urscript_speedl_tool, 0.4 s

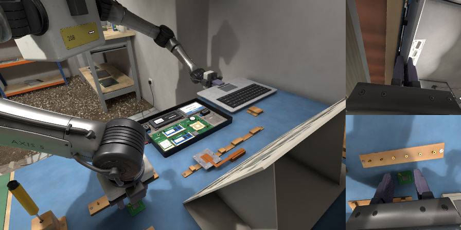R -121 364 254, -15 97 21, 81 0 59, 43. L 219 394 877, 55 0 -83, 0 -100 0, 5. Base. Camera 406, -4 54 84, 100 7 0

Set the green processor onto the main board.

speedl(in_tool([-0.003, 0.001, 0.014, 0.00, 0.00, -0.01]), a=5) # right
rq_move(137) # right
speedl(in_tool([0.000, 0.000, 0.000, 0.00, 0.00, 0.00]), a=5) # left
rq_move(255) # left
set_base([0.000, 0.000, 0.000])
